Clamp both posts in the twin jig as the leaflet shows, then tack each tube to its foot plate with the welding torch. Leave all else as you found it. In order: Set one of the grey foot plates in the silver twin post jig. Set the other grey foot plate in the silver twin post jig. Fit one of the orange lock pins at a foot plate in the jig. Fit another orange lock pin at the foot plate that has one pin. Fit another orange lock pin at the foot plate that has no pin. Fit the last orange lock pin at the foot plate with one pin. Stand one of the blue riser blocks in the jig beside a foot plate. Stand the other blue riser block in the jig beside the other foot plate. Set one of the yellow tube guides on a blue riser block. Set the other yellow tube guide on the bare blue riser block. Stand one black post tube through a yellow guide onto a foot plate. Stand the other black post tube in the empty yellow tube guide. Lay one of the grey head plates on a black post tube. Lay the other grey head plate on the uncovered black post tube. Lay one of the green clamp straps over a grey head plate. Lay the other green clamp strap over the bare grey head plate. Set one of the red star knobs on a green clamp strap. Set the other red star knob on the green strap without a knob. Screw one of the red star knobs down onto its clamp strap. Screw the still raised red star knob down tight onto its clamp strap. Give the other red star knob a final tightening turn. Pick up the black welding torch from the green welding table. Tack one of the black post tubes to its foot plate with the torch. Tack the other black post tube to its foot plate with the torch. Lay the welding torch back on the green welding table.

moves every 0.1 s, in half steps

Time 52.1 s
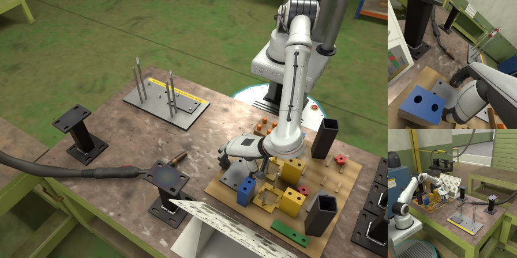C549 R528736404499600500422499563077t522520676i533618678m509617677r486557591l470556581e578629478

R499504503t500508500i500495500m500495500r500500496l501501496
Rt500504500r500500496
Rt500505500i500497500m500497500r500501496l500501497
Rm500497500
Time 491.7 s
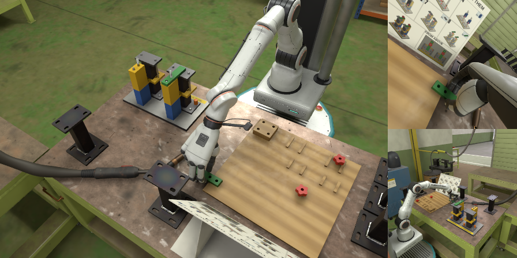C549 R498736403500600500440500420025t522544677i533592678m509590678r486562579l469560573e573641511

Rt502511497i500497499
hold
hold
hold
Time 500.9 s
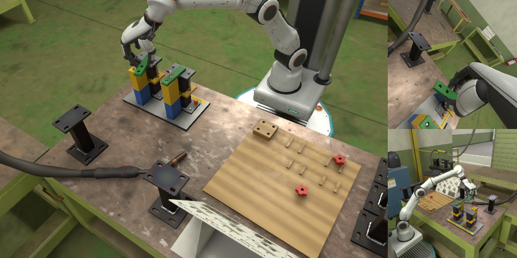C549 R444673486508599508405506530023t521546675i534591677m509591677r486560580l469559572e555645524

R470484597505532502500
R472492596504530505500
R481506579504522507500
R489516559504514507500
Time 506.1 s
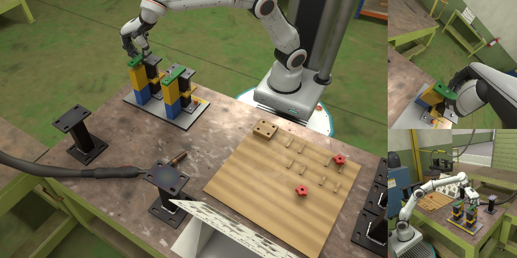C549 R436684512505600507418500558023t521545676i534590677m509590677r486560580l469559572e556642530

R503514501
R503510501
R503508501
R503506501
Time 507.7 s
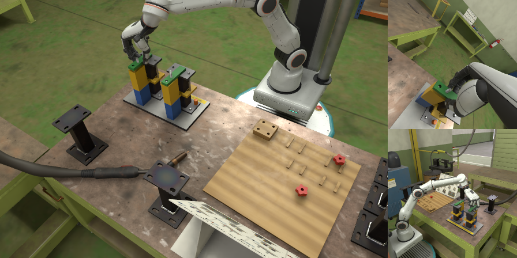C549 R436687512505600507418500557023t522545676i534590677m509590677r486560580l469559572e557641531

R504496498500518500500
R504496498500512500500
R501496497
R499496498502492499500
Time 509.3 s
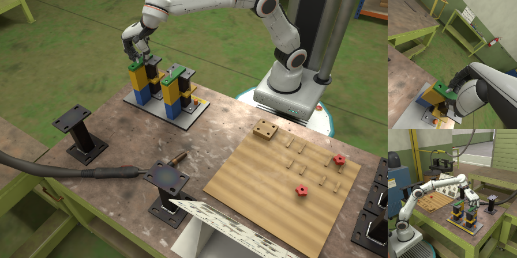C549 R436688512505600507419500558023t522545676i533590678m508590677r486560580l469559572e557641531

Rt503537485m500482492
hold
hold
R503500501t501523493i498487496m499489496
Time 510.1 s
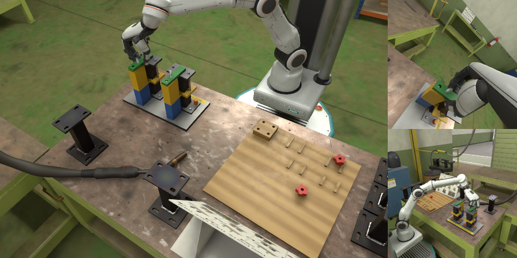C549 R436688512505600507419500558028t522542676i533592678m509591677r486560580l469559572e557641531

Rt500498499i500502500m500503500
Rt500492500i500506500m500508501r500499502l501498503
R500500500m500509501r500499505l500498505
Ri501503500m500510502r501496507l501497508
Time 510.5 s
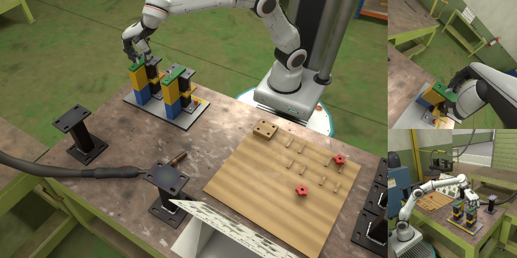C549 R436688512505600507419500558039t522536676i533598678m509596677r486559582l469558575e557641531

Rr500498508l501498507
R503500501m500506502r500500506l500500504
Rr499501505l500500502
Rm500505502r500500503l501500503
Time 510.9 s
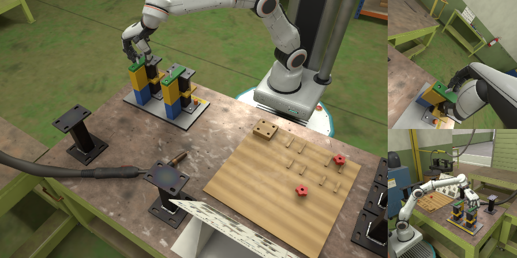C549 R436688512504600507419500558043t522534676i534598678m509600677r486558591l469556582e557641531

Rr500500503l501500502
Rm500504502r500500502l501500502
hold
hold
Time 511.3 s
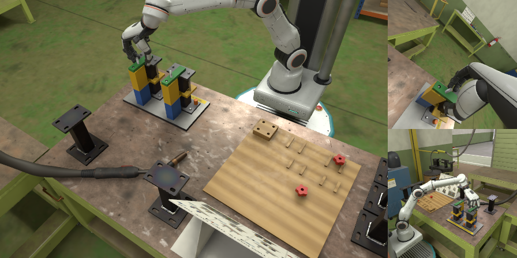C549 R436688512504600507418500558044t522534676i534598678m509601678r486558594l470556584e557641531

Rm500503502
hold
hold
Rm501503501
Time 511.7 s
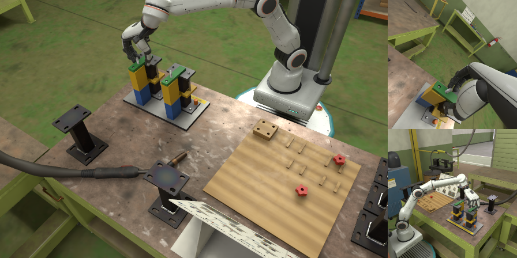C549 R436688512504600507418500558043t522534676i534598678m509600678r486558594l470556584e557641531

hold
Rm501502501
hold
hold
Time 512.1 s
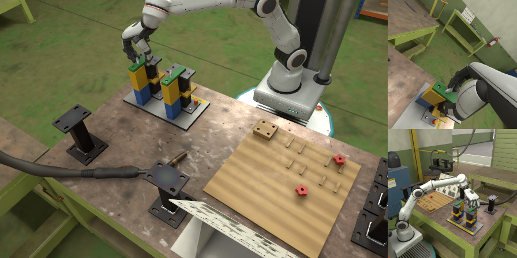C549 R436688512504600507419500558043t522534676i534598678m509600678r486558594l470556584e557641531

hold
hold
Rm500502501
hold
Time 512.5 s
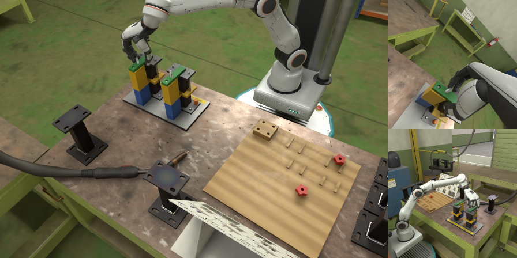C549 R436688512504600507419500558043t522534676i534598678m509600678r486558594l470556584e557641531

hold
hold
Rm500502501
hold
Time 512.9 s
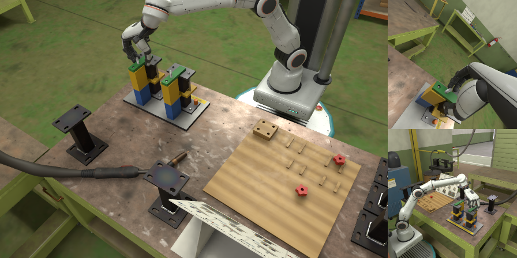C549 R436688512504600507419500558043t522534676i534598678m509600678r486558594l470556584e557641531

Rm499502501
hold
hold
hold
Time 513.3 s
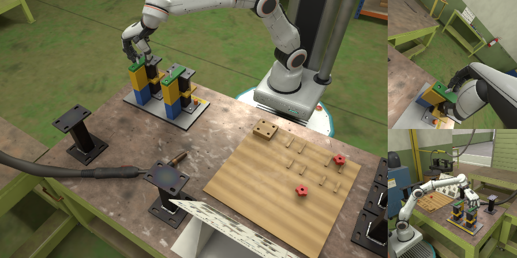C549 R436688512504600507418500558043t522534676i534598678m508600678r486558594l470556584e557641531

hold
Rm501501501
hold
R501500502t500497500i500504500m501505501
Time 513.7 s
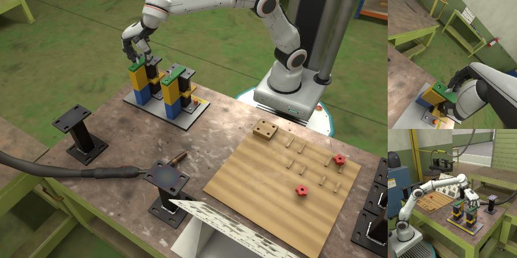C549 R436688512504600507418499558043t522534676i534598678m509600678r486558594l470556584e557641531

R503486501t500496500i500505500m500507501
R503466501i500504500m500508501
R513448498503498501500m500501499
R527440496m500497499
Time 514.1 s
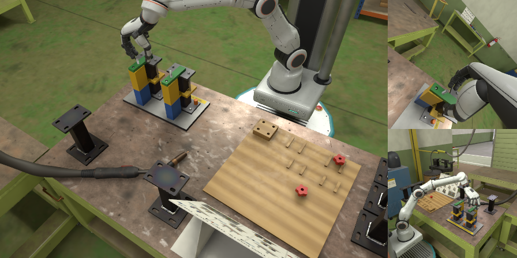C549 R437682512504600508418499558053t521531676i534603678m509607679r486558594l470556584e557642530

R555444484503494501500
R579454475501488502500
R594472465501486502500
R598492459499486503500
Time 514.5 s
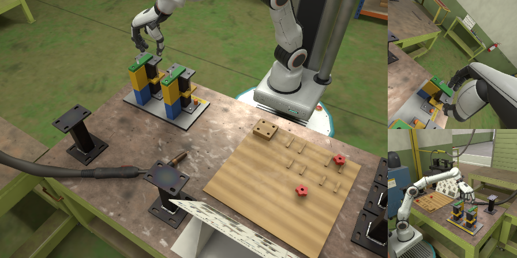C549 R452673507502600509414497551051t521530676i534603678m509603678r486558594l470556584e571634534

R597506452498486501500
R597510452497486499500
R592514452499486498500
R594516451499486498500
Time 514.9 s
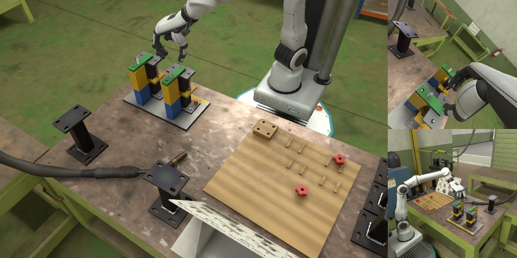C549 R472675497499600508409496542051t521530676i534603678m509603678r486558594l470556584e588629540

R592518452498488496500
R592520452498488496500
R592520451498486496500
R592520451497486495500
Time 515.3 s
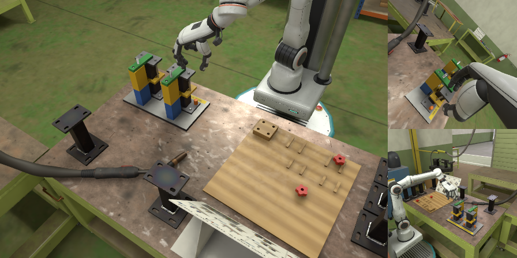C549 R493680487498600508406496533051t521530676i534603678m509603678r486558594l470556584e599627548

R592520451497486495500
R592520451498486496500
R592522451498486496500
R590522451497484495500
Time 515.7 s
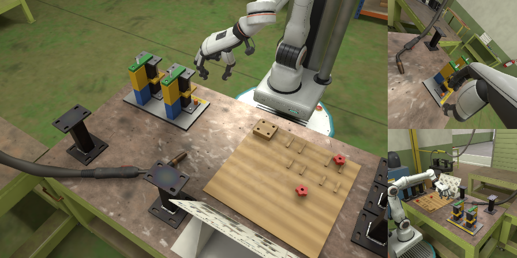C549 R513684476498600507403497522051t521530676i534603678m509603678r486558594l470556584e605628554

R589522450497482495500
R589522450497482495500
R589524450497482495500
R590524451499478494500
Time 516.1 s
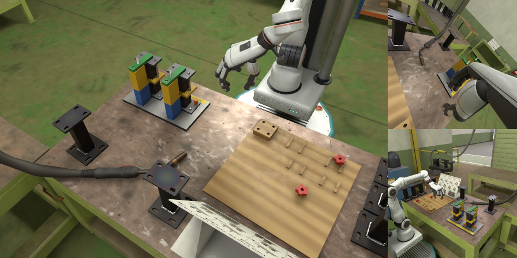C549 R533690466499600506400498509051t521530676i534603678m509603678r486558594l470556584e605628559

R589524450498474492500
R589526450498470492500
R590528447496468493500
R588530448496466493500
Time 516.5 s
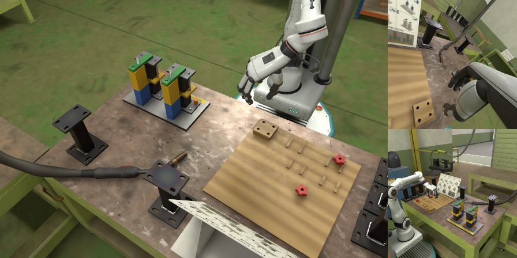C549 R553696455501600506401501488051t521530676i534603678m509603678r486558594l470556584e603628562

R585528447497466495500
R587530446496466495500
R587530446496468495500
R586530449496470495500
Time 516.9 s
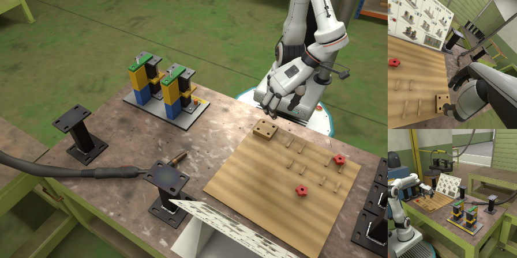C549 R572702445501600506407503464051t522530676i534603678m509603678r486558594l470556584e601628560

R587530446494472496500
R587530446494474496500
R585530447496476497500
R587530446496476497500
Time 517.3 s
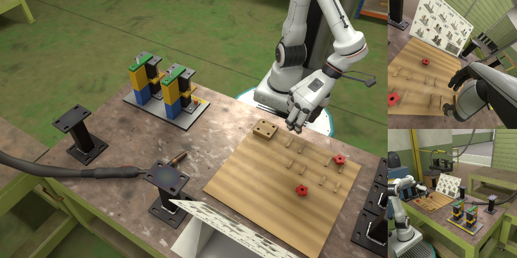C549 R591709434500600504416502446051t522530676i534603678m509603678r486558594l470556584e600627554

R586532444496474497500
R584532445495476498500
R584532448495478498500
R578528450496478497500
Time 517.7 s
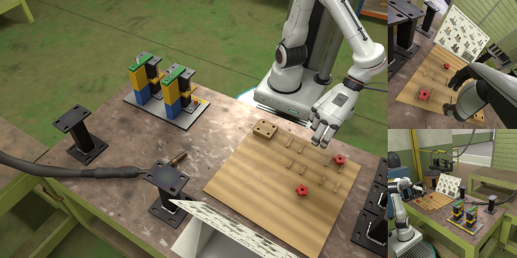C549 R609716422499600502427500432051t522530676i534603678m509603678r486558594l470556584e603628543

R563526460496482497500
R548524470496486497500
R527522482
R509522491
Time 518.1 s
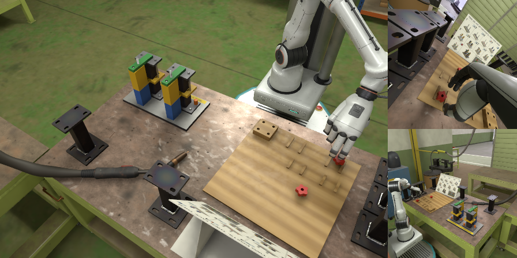C549 R621722416499600501434500425051t522530676i534603678m509603678r486558594l470556584e606628536

R499514498
hold
hold
hold
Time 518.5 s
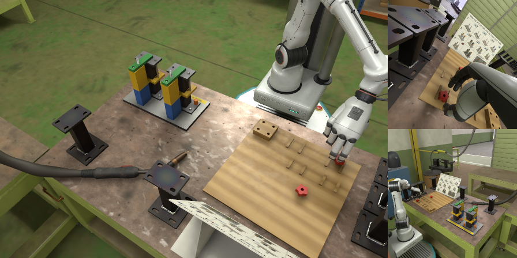C549 R621724416500600501434500425051t522530676i534603678m509603678r486558594l470556584e606628536

hold
hold
R497500499
R496500500
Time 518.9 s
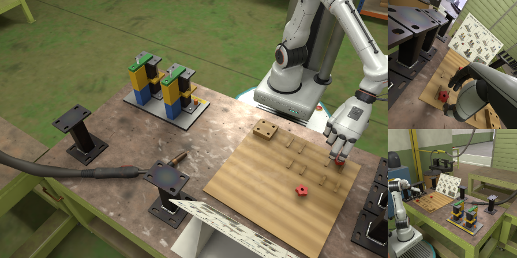C549 R620724416500600501434500425051t522530676i534603678m509603678r486558594l470556584e606628536

hold
hold
hold
hold
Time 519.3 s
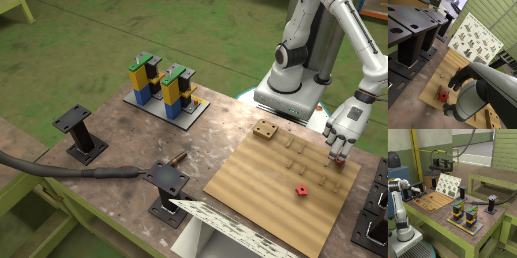C549 R620724416500600501434500425051t522530676i534603678m509603678r486558594l470556584e606628536

hold
R500514496
R500528491497500499500
R501536493
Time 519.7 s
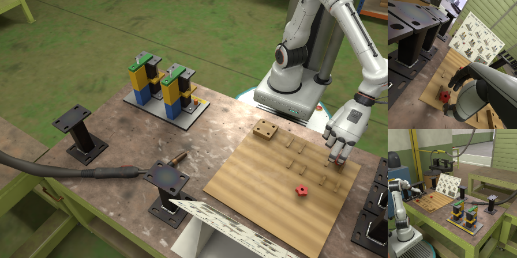C549 R620727414500600500434500425051t522530676i534603678m509603678r486558594l470556584e606629534

R501534497
R500530500500502500500
R498522501
R498510501
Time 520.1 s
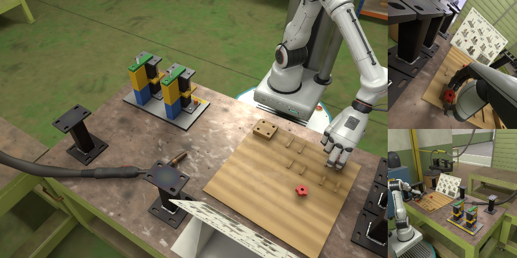C549 R621734414500600500433500425051t522530676i534603678m509603678r486558594l470556584e607629531

hold
hold
Ri500499500m500498500
Rt500506500i500493500m500493500
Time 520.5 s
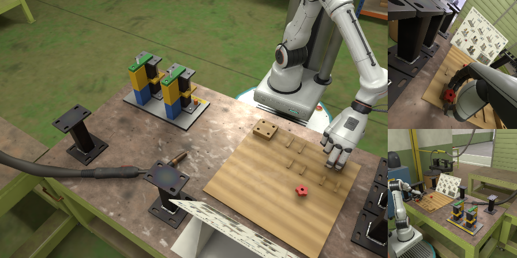C549 R620734414500600500433500425051t522530676i534603678m509603678r486558594l470556584e607629531

Rt500511500i500488500m500488500
Ri500488500m500488500
Rt500509500i500489500m500489500
Rt500497500i499500500m500495500
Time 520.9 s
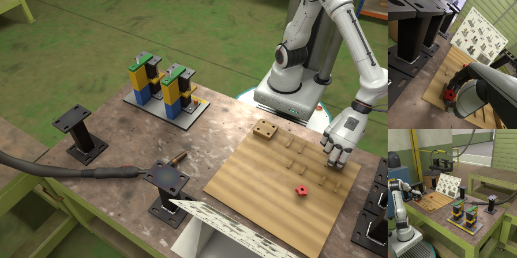C549 R620734414500600500433500425030t521539677i534592679m509589678r486558594l470556584e607629531

Rt500503499i499497499m500499499
Rt502520494i498490496m499493496r500500497l500500498
Rt503531490i498484495m499489494r500500496l501500496
Rt503529491m499488495r500500496
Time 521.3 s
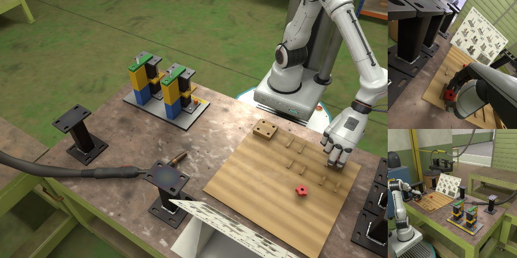C549 R620735414500600500433500425027t520541676i534591678m508587677r486558591l470556582e607629531

Rt504527492i498484495r500500496l501501496
R500486500r500500496l501501496
R502472499i497484495r500501496
R502468499r500501496l500501497
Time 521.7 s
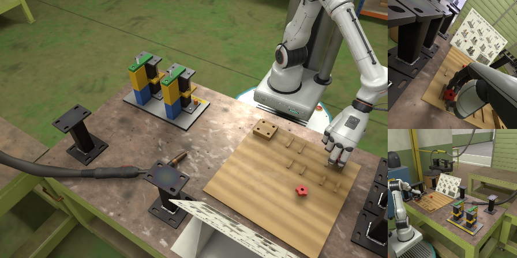C549 R621732413500600500433500425026t520541676i535591678m508586677r486557586l470557578e607629532

R500472500r500501496l500501497
R500482500
Rm500491496r499501496l500501497
hold
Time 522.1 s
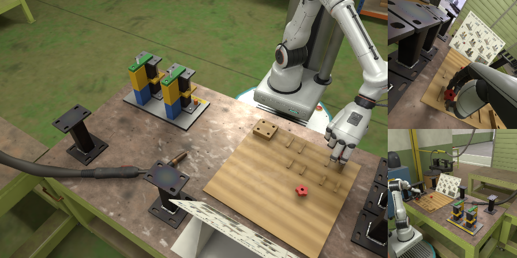C549 R621728413500600500433500425026t520541676i534591678m508586677r486558582l470558574e607629533

hold
Rt505527492r500502499l500501499
hold
hold
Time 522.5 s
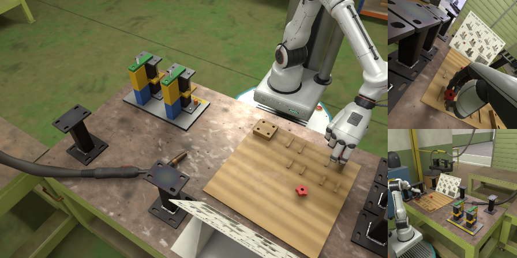C549 R621728413500600500433500425026t521541676i534591678m508586677r486560580l469560572e607629533

hold
hold
hold
hold
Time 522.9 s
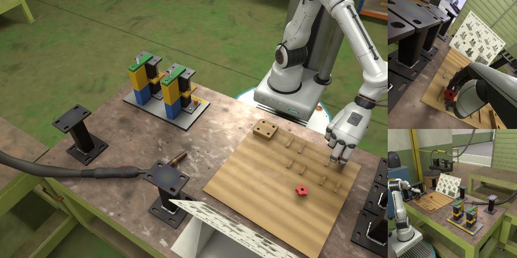C549 R621728413500600500433500425026t521541676i534591678m508586677r486560580l469560572e607629533

hold
hold
hold
hold
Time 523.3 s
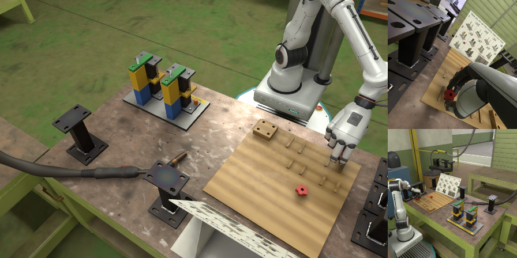C549 R621728413500600500433500425026t521541676i534591678m508586677r486560580l469560572e607629533

hold
hold
hold
hold
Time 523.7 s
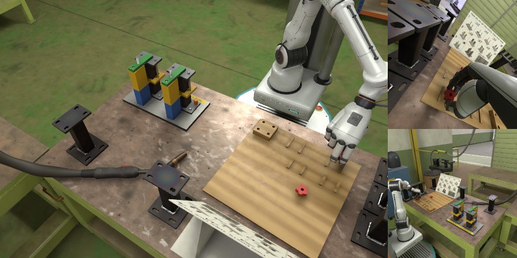C549 R621728413500600500433500425026t521541676i534591678m508586677r486560580l469560572e607629533

hold
hold
Ri497482495m500491497
hold
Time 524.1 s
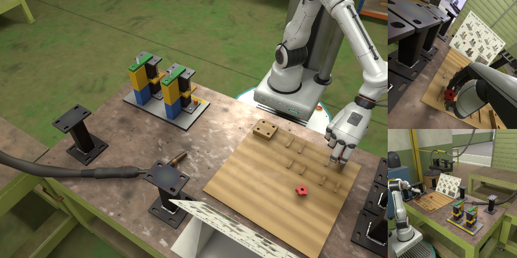C549 R621728413500600500433500425026t521541676i534591678m508586677r486560580l469560572e607629533

hold
R482490509
R464482518499502498500
R446474526t505529491i496481494m500490496
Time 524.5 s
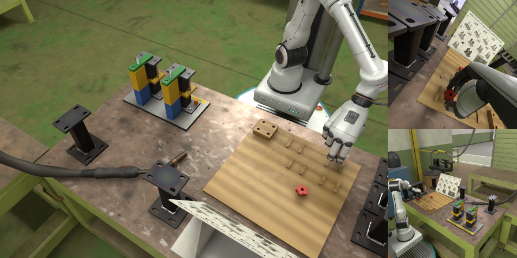C549 R617727415501600499433500426026t521541676i534591679m508586677r486560580l469560572e605628536

R432468533502504499500t505532489i496479493m500488495
R420462537502504499500t505528491i497481494m500490496r499501499
R413460541502504499500t505532489i497479493m500488495
R411458541500504500500t506536487i496477492m500486494
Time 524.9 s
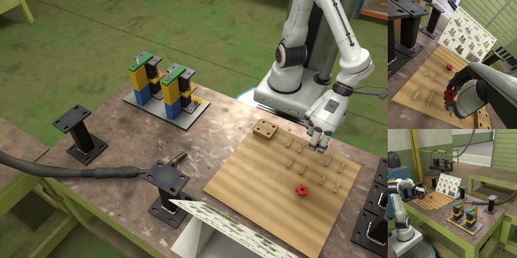C549 R601719422502600500431502427025t521542676i535591679m509586677r485561579l469560572e601627547

R411458541501504502500t506538485i495476491m499485493
R409458542503504501500t506538486
R409458542503504501500
R409458542m500486494
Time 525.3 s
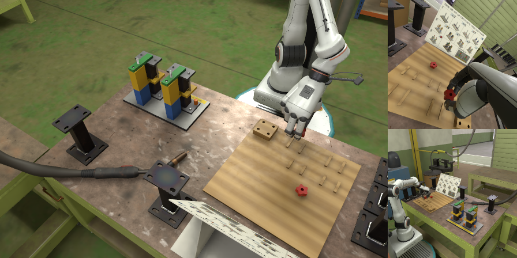C549 R584712430503600501430502429025t521542676i533591678m508586677r485561579l469560572e601628559

R411460541501502502500
R411460541
R411458541503502501500
R409458542
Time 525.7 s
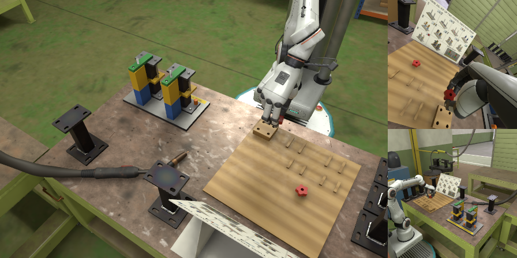C549 R562702439503600501429503430025t521542676i533591678m508586677r485561579l469560572e605629565

R411460541
R410460544
R410460544
R410460544
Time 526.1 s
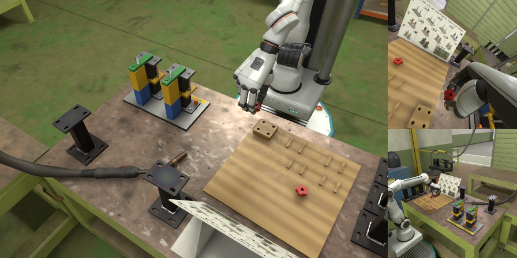C549 R545695447504600501429503430025t521542676i533591678m508586677r485561579l469560572e609629564

R410462544
R410462544
R410462544
R412462543
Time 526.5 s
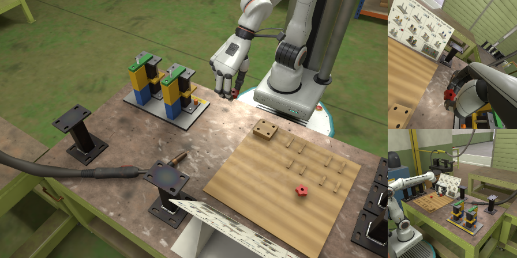C549 R523685457503600501429503430025t521542676i533591678m508586677r485561579l469560572e610628559

R413464545
R411462546
R413462545501502502500
R411464546
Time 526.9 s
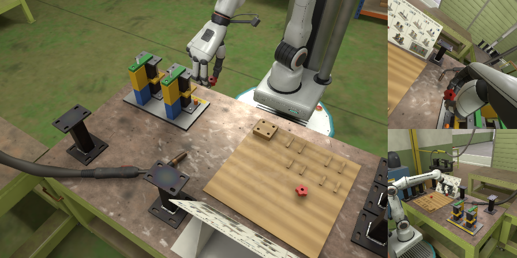C549 R506678465503600501429503430025t521542676i533591678m508586677r485561579l469560572e604627551

R411464546501504502500
R412464548
R415464549498504501500
R414470551498506501500
